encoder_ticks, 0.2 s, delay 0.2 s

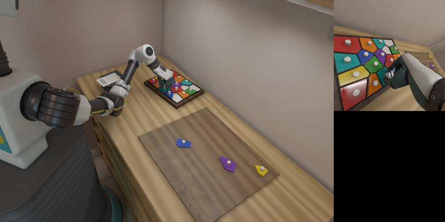R joints 55 -3 66 -39 -102 67, 625 -306 47, -1 0 -100, 22 -98 0, 7, tips 15 31 125, 16 63 126, 6 43 74, -9 40 66, -22 39 59. Torso joints 233. Base. Camera -301 -638 772, 70 24 -68, 36 -93 4
2678,2014,2799,1601,884,2808,7,15,31,125,16,63,126,6,43,74,-9,40,66,-22,39,59,233,0,0,2048

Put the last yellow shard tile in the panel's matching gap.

2691,2058,2834,1627,851,2777,11,15,28,124,15,66,125,6,43,73,-10,40,66,-22,39,59,233,0,0,2048
